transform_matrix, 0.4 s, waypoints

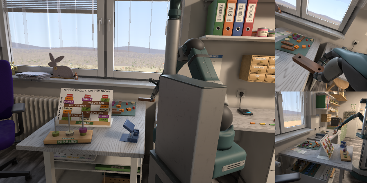R 122 663 983, -32 23 -92, 59 81 0, 25, tips 16 25 124, 24 66 125, 7 65 125. Base. Camera -487 -476 1341, 38 89 -23, 92 -38 4
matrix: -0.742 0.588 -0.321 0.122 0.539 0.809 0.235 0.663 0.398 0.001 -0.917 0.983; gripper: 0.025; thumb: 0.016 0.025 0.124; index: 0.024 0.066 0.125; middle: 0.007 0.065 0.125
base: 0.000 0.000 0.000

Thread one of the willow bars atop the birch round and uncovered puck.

matrix: -0.742 0.587 -0.324 0.122 0.538 0.810 0.234 0.663 0.400 0.000 -0.917 0.983; gripper: 0.010; thumb: 0.018 0.043 0.119; index: 0.023 0.056 0.123; middle: 0.006 0.057 0.122
base: -0.002 0.000 -0.008
